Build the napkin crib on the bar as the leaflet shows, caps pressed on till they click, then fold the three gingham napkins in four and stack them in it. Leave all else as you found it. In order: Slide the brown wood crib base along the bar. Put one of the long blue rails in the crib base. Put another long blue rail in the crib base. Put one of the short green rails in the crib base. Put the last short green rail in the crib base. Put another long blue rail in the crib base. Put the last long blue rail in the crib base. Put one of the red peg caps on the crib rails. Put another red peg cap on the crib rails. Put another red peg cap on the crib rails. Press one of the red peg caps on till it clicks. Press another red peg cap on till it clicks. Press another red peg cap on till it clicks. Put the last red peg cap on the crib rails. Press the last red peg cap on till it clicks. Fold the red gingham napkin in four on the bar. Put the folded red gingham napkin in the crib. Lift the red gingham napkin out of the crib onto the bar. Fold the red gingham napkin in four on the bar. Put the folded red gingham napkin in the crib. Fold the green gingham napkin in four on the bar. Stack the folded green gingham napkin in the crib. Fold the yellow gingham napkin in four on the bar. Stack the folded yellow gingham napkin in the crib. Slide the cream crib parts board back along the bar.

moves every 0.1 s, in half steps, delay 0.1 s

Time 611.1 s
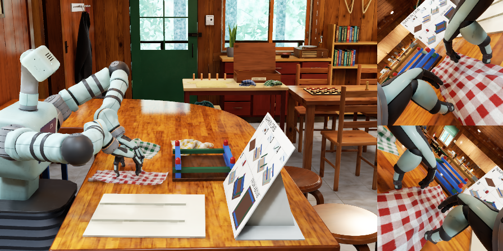C513 R442637659503599510597495525056t513505604i518574605m504574606e411588575 L442637685502600492403504522045t512490605i517432605m504431606e414557759

R486498480 L475512475503506504500
R488498480 L476518479504506502500
R490498487 L481518488504504502500
R491500495 L487514492
hold
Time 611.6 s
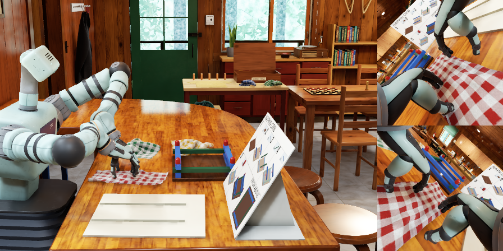C513 R440636654503599510597495525056t513505604i518574605m504574606e407587569 L438641680499600495404500527045t512490605i517432605m504431606e416557752

R494500503
hold
hold
L494504499
L494506499
L494506499
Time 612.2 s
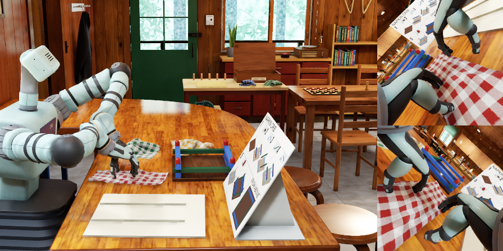C513 R440636653503599510597495525056t513505604i518574605m504574606e406587569 L438641680498600495404500527045t512490605i517432605m504431606e417558751

hold
L492502499
hold
hold
L492504497
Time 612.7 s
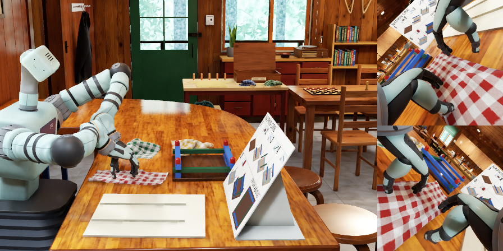C513 R440636654503599510597495525056t513505604i518574605m504574606e406587569 L437642680498600495404500527045t512490605i517432605m504431606e417558751

hold
L490502497
L487502494
L485502492
L485502492
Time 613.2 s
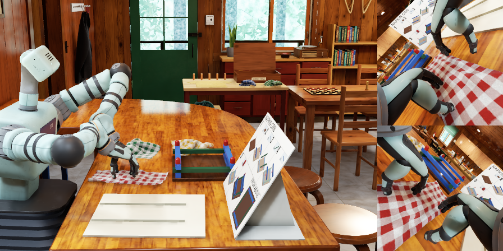C513 R440636654503599510597495525056t513505604i518574605m504574606e406587569 L436642679499600495404500527045t512490605i517432605m504431606e417558750

L485502492
L485502490
L485502490
L485502492
L485502494
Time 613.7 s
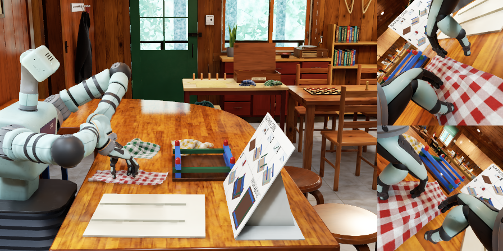C513 R440636653503599510597495525056t513505604i518574605m504574606e406587569 L434642677498600495404500527045t512490605i517432605m504431606e417558747

L487502494
L489502495
hold
L492502497
hold
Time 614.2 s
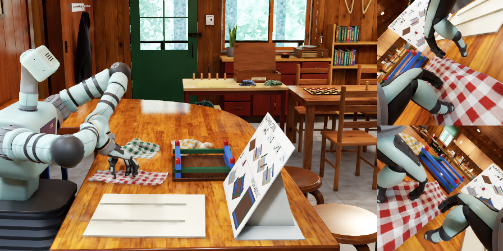C513 R440636653503599510597495525056t513505604i518574605m504574606e406587569 L433642676499600496404500527045t512490605i517432605m504431606e417557746

hold
hold
L492504499
L492506499
hold
hold
L494504499
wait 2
Lm500499500
L492504499
L490504497
